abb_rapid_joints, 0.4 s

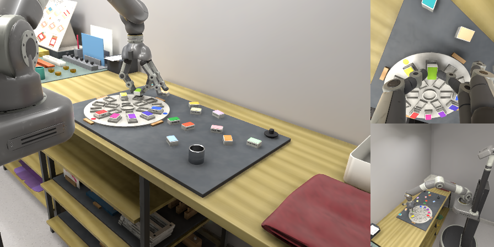R joints -38 54 -21 75 -1 66 61, 663 259 67, -1 -7 -100, 44 -90 6, 21, tips 0 -23 175, 30 102 174, 0 21 177, -30 96 176. Torso joints 780. Base. Camera -212 -668 492, 72 56 -41, 63 -77 4
MoveAbsJ [-37.7,54.4,-21.5,75.0,-1.2,65.8,60.5], vmax, fine, tool0;
g_MoveTo 20.9;
Set_thumb [0.0,-23.2,175.2];
Set_index [30.3,102.2,173.9];
Set_middle [0.0,20.9,177.4];
Set_ring [-30.3,95.7,176.2];
Set_torso [780.1];
Set_base [0.0,0.0,0.0];

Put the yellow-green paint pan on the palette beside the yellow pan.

MoveAbsJ [-37.6,55.5,-21.3,74.7,-0.6,64.9,61.2], vmax, fine, tool0;
g_MoveTo 6.1;
Set_thumb [0.0,-14.6,172.2];
Set_index [30.3,107.6,170.2];
Set_middle [0.0,7.2,172.4];
Set_ring [-30.3,95.7,176.3];
Set_base [0.1,0.0,0.0];
